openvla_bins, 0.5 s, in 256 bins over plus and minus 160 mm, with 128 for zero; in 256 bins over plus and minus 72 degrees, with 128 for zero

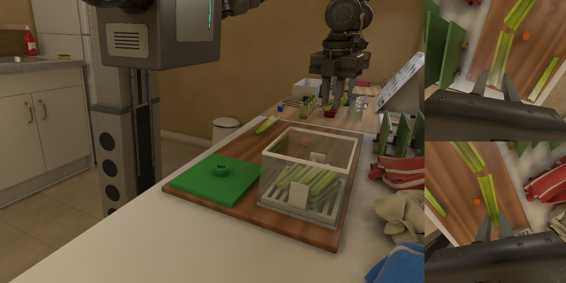R 302 -99 723, 7 90 44, 72 26 -65, 19. L 394 -149 863, -8 97 22, -94 -15 31, 32. Base. Camera 318, 3 -93 -35

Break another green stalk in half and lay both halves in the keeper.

95 139 72 129 127 128 32 93 137 74 128 143 134 63 128 128 128
